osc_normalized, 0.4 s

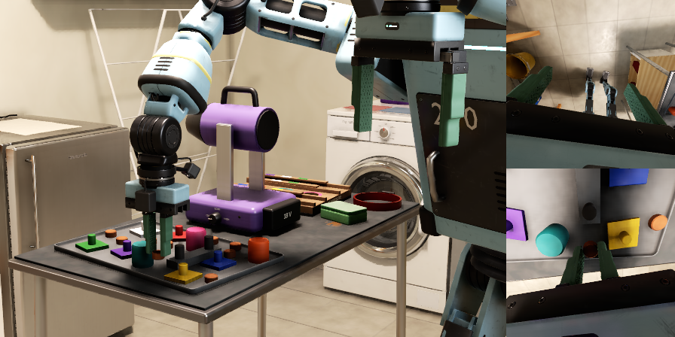R 455 -424 52, 0 1 -100, -38 92 0, 22. L 527 215 359, 0 0 -100, 0 -100 0, 110. Base. Camera 1165 781 483, -60 -78 -20, -79 61 0

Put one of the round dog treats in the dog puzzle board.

[-0.467, 0.102, 0.230, 0.048, -0.015, 0.058, 0.71, 0.000, 0.000, 0.000, 0.000, 0.000, 0.000, -1.00, 0.000, 0.000, 0.000]
